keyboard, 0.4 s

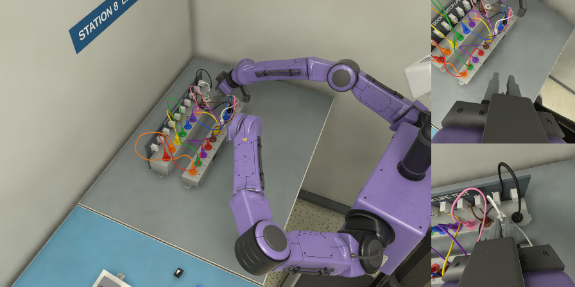R -15 1047 1155, -61 74 28, 42 -1 91, 11. L 79 919 802, 0 82 58, 100 0 0, 21. Base. Camera 1149, 0 76 65, 100 0 0

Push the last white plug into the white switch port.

R> a15 w4 x11
